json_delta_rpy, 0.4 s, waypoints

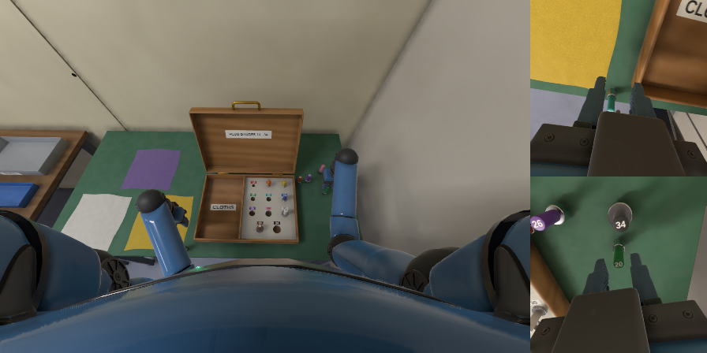R 496 -292 82, 0 0 -100, 0 -100 0, 32. L 315 336 118, 0 0 -100, -1 -100 0, 35. Base. Head 0 60. Camera 97 0 874, 50 0 -87, 0 -100 0

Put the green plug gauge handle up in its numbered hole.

{"right": {"position": {"x": -0.1, "y": -0.3, "z": -36.4}, "rotation": {"roll": 0.0, "pitch": 0.0, "yaw": 0.2}}, "left": {"position": {"x": 0.0, "y": 0.2, "z": 0.0}}, "base": {"forward": -0.2, "left": 0.1, "turn_left": 0.0}}
